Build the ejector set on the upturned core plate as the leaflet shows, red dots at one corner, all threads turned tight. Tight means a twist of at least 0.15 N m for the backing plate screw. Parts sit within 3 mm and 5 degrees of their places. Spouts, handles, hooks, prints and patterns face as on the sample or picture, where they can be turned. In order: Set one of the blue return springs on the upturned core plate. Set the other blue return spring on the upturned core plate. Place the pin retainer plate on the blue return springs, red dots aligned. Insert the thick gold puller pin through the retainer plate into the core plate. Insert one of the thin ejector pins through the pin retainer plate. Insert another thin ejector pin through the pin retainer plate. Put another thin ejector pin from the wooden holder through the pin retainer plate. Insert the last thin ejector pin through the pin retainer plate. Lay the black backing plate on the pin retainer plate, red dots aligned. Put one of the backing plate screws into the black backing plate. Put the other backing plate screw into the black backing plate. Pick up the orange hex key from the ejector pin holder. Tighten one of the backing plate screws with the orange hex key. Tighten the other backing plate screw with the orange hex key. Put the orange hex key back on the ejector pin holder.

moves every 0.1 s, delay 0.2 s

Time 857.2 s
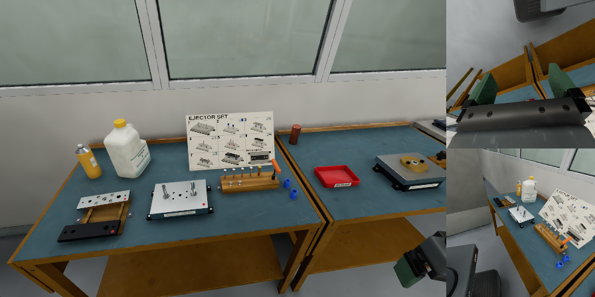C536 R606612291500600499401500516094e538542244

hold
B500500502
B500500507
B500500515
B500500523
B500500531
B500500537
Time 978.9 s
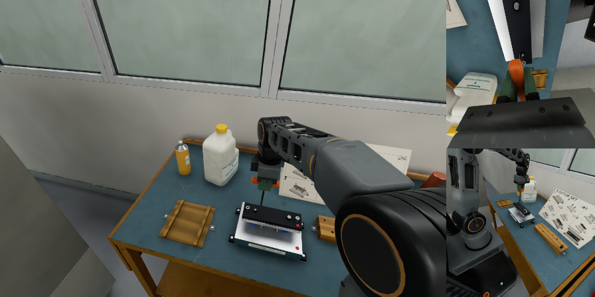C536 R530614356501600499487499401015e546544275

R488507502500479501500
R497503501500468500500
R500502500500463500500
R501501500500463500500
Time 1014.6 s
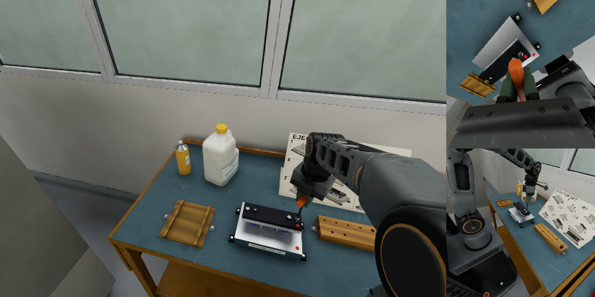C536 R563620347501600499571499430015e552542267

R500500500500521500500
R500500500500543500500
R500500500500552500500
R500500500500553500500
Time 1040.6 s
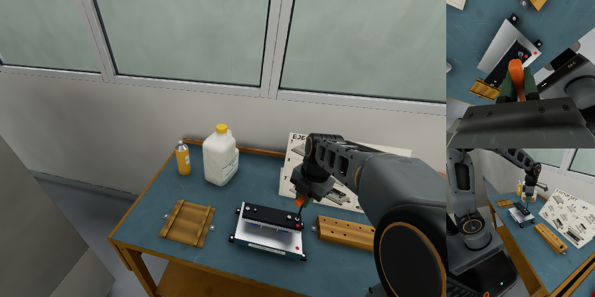C536 R563621347501600499561499421015e552542268

R500500500500522500500
R500500500500544500500
R500500500500554500500
R500500500500554500500
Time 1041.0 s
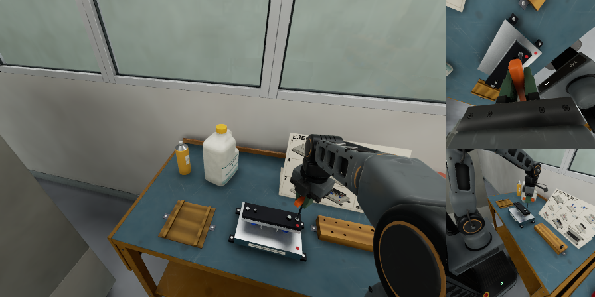C536 R563621347501600499552499414015e552542268

R500500500500554500500
R500500500500554500500
R500500500500554500500
R500500500500554500500
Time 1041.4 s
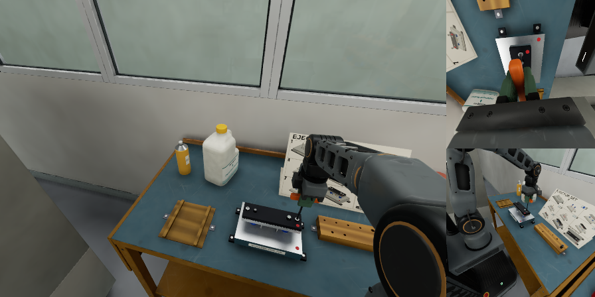C536 R563621347501600499475499403015e552542268

R500500500500554500500
R500500500500554500500
R500500500500555500500
R500500500500554500500
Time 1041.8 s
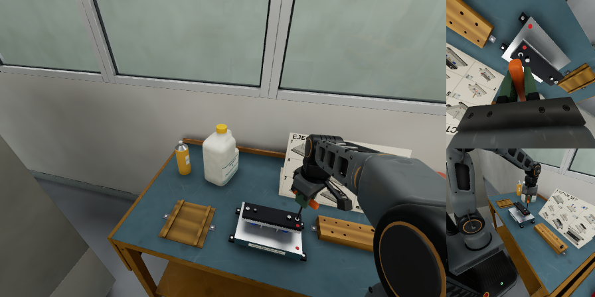C536 R563621347501600499409500459015e552542268

R500500500500554500500
R500500500500554500500
R500500500500554500500
R500500500500554500500
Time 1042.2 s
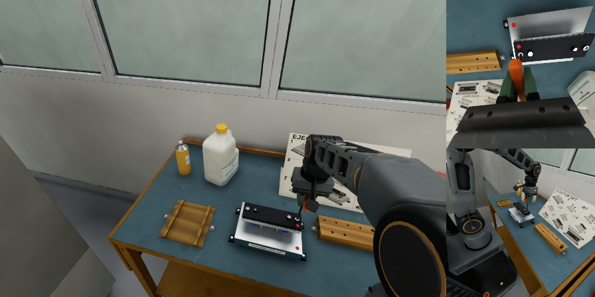C536 R563621347501600499407501536015e552542268

R500500500501555500500
R500500500501554500500
R500500500500554500500
R500500500500553500500
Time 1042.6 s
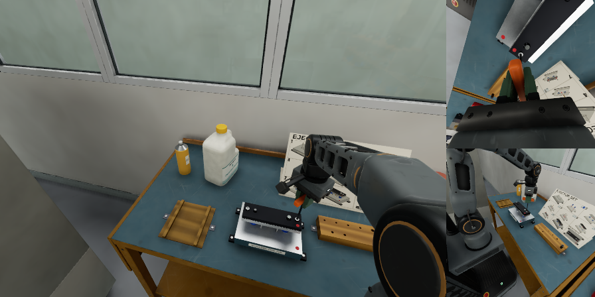C536 R563621347501600499452501588015e552542268

R500500500500545500500
R500500500500537500500
R500500500500529500500
R500500500500522500500
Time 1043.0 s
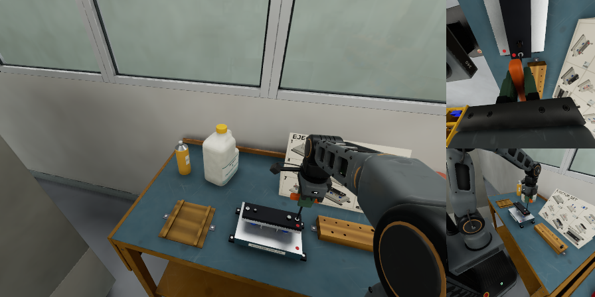C536 R563621347501600499530501595015e552542268

R500500500500517500500
R500500500500513500500
hold
hold
